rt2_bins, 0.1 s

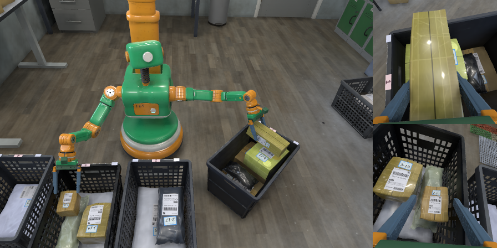R 543 -328 295, 68 -3 -74, 10 -99 14, 80. L 237 623 324, 43 36 -83, 63 -78 -2, 76. Camera 1095 147 1268, -70 5 -71, 4 100 4

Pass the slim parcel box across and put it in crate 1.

0 128 128 128 128 128 128 0 128 128 116 129 128 129 23
